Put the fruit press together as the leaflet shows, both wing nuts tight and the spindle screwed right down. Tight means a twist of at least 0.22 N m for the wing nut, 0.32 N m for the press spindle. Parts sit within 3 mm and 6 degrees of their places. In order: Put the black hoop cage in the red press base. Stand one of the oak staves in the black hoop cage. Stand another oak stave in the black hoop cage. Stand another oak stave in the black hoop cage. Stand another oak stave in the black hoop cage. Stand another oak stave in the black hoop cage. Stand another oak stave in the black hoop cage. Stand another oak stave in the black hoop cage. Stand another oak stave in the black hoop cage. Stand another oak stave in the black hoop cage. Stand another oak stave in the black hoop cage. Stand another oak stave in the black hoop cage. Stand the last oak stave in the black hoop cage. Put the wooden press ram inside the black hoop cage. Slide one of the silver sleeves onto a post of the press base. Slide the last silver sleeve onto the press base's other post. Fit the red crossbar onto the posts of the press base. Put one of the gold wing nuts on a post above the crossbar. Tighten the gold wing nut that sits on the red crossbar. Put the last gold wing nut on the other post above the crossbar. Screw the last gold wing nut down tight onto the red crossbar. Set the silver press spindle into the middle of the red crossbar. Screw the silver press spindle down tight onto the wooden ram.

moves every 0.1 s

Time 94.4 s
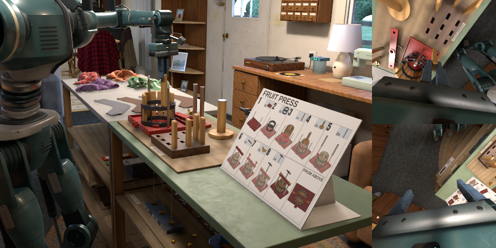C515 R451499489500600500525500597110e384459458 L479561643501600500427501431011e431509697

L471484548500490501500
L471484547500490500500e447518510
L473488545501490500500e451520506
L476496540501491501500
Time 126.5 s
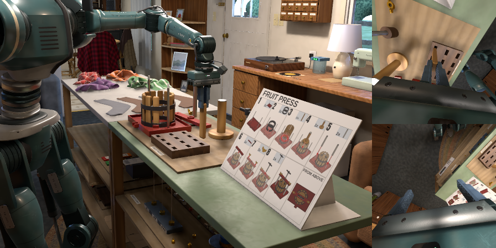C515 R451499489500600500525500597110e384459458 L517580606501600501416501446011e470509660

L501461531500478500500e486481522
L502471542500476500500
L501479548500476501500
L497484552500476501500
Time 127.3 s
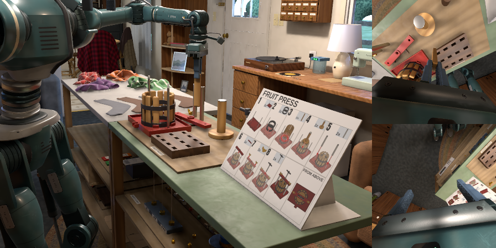C515 R451499489500600500525500597110e384459458 L511561644501600500470500405011e451503684

L470483540500476500500
L464483535500476501500
L460483531501476501500
L457484527501476501500
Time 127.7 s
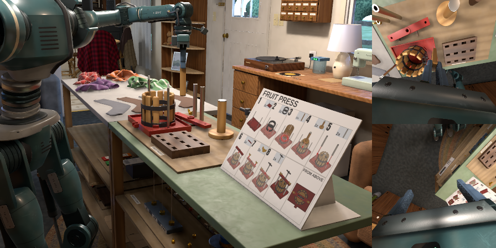C515 R451499489500600500525500597110e384459458 L496554659501600500505500400011e434507695

L455488524500476500500
L459503520500477500500
L467519515500479501500
L481526508500484501500
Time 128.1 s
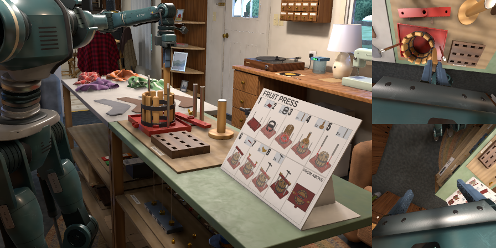C515 R451499489500600500525500597110e384459458 L481557666500600500536500407011e417513701

L493524503500489501500e489507501
L499517500500495500500e497505500
L500510500
hold
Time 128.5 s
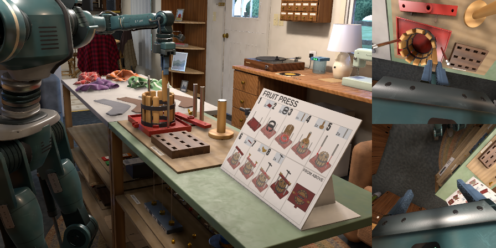C515 R451499489500600500525500597110e384459458 L480564667500600500543500410011e414515701

hold
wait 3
L499506499
L498511498500500501500
L497516498
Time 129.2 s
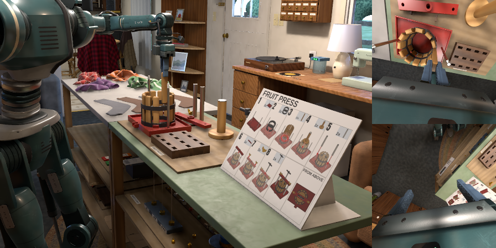C515 R451499489500600500525500597110e384459458 L479566666500600500543500410011e414516701

L499519499
L499525499
L500531500
L500534500
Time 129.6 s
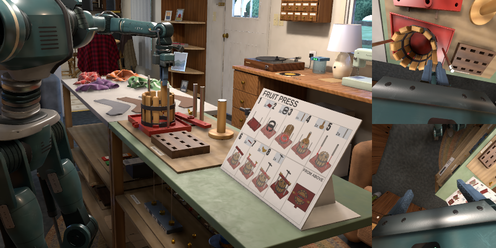C515 R451499489500600500525500597110e384459458 L479576666499600500543501410011e414515701

L500533500
L500528500
L500522500
L500514500
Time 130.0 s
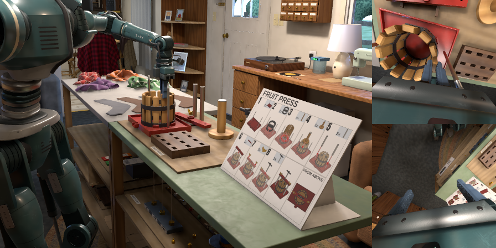C515 R451499489500600500525500597110e384459458 L479588666499600500543501409011e416514701

L500508500
L500503500
hold
L500501500499500500500
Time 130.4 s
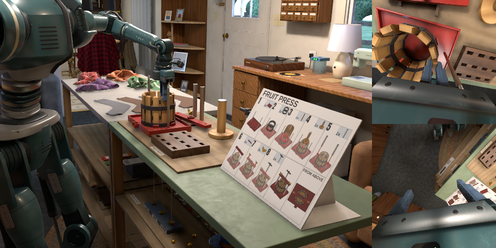C515 R451499489500600500525500597110e384459458 L479590666500600500543501410011e417514701

hold
hold
L500501499500500500513
hold
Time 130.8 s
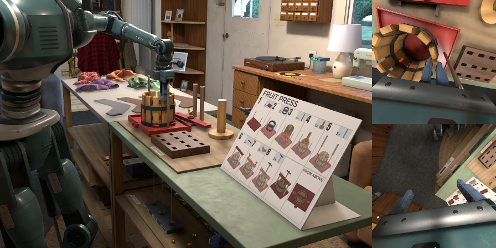C515 R451499489500600500525500597110e384459458 L479591666500600500543500410017e417514701

hold
hold
L500498500
L500491500
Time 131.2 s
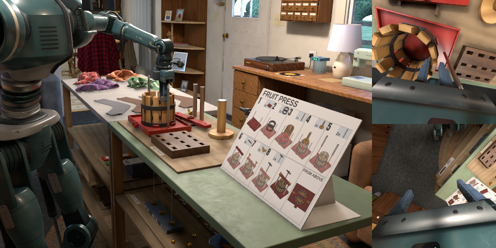C515 R451499489500600500525500597110e384459458 L479590666499600500543500410024e417514701

L500481500500500500532
L500466501e493505500
L501453501e492506501
L501447500
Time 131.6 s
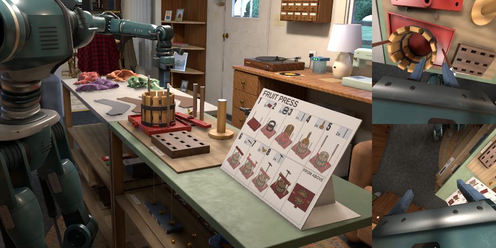C515 R451499489500600500525500597110e384459458 L479574666500600500543500410047e414516701

L504448500
L517455500
L532466500
L544486499
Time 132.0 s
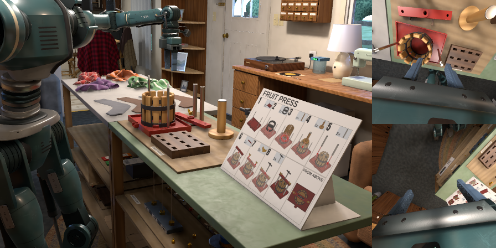C515 R451499489500600500525500597110e384459458 L488557666500600500543500410056e420513700

L550504498
L551515496
L551519493
L551520489e544489475
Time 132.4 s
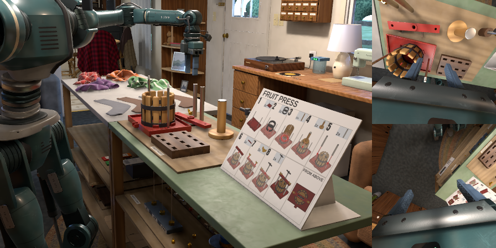C515 R451499489500600499525500597110e384459458 L509563663499600500543500410056e438506693

L550520485e543491471
L548519481e543496467
L546521479e542501463
L543524478
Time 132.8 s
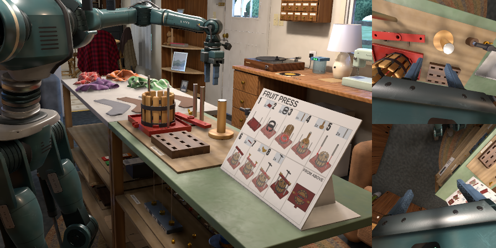C515 R451499489500600499525500597110e384459458 L529571655499600500543500410056e457504678

L538527480
L525528487
L512527494
L504519499
